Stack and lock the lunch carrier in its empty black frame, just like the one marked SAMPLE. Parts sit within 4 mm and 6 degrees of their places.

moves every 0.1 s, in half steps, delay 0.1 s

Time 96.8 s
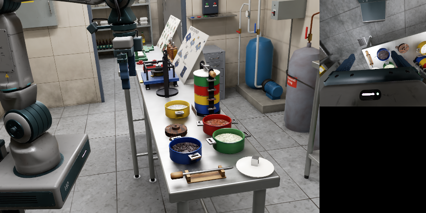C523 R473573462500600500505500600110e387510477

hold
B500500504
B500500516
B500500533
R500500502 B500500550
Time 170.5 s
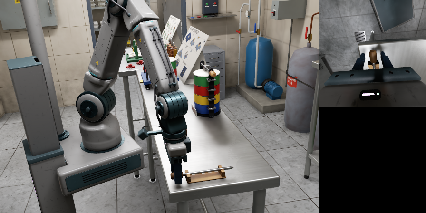C523 R503645445500600500485500599047e473519492

hold
hold
R500500500500500500460
R500500500500500500460
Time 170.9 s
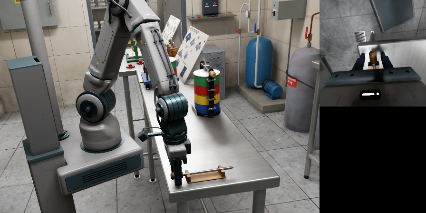C523 R503646445500600500485500599047e474519492

R500500500500500500465
hold
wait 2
R500492500
R500482504500498500500
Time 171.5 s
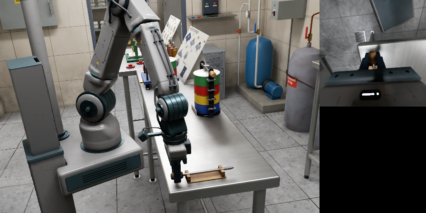C523 R503646445500600500485500599020e474519492

R504464516500494500500
R511448530500490500500
R517434552500484500500
R524426569500476500500
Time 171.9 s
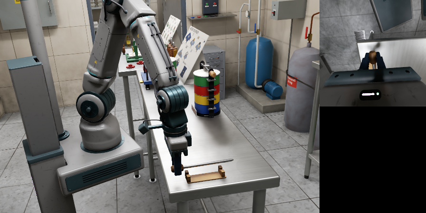C523 R504639448500600500482500598020e468516496

R528422585500472500500
R532422591500470500500
R532422593502468500500
R532422593502468500500
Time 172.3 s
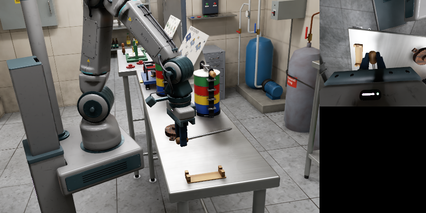C523 R509624464500600499464500593020e451511503

R532422593502468500500
R532422595502470500500
R532422595502470500500
R532422595502468500500
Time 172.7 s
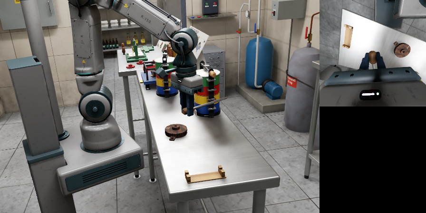C523 R516607483500600500444500583020e440510504

R532424595500468500500
R528430595500468500500
R514446598502468500500
R498464600502468500500
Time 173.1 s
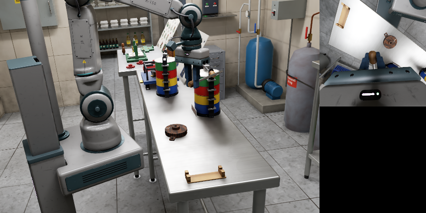C523 R522592503500600499426500568020e437510505

R479488605500470500500
R465508609500470500500
R455522611502468500500
R451528611502468500500
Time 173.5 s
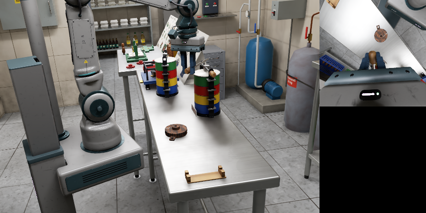C523 R518588525500600499413500550020e435510506

R447530611502468502500
R447528611500468502500
R449528609500470500500
R451528609502470500500
